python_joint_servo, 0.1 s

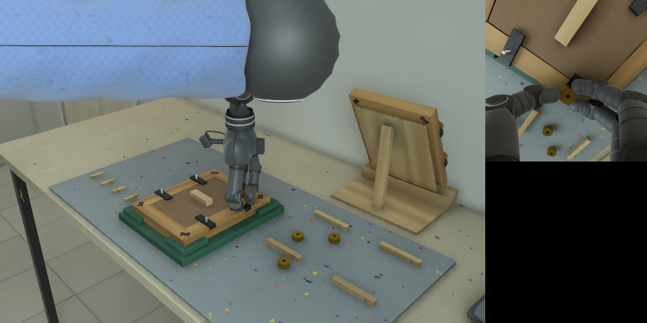R joints 88 41 -100 98 -80 -4 115, 774 -242 62, 0 0 -100, 84 54 0, 14, tips 0 -19 159, 15 17 160, -15 17 159. Torso joints 719. Base. Camera 154 -921 614, 61 66 -44, 73 -68 -1
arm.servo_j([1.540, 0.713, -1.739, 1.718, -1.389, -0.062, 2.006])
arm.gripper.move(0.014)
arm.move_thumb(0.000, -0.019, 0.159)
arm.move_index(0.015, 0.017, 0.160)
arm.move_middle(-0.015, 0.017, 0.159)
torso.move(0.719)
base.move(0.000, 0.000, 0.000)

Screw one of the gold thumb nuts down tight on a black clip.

arm.servo_j([1.513, 0.713, -1.702, 1.712, -1.412, -0.077, 2.427])
arm.gripper.move(0.000)
arm.move_thumb(0.000, -0.016, 0.157)
arm.move_index(0.015, 0.015, 0.159)
arm.move_middle(-0.015, 0.013, 0.157)
torso.move(0.721)
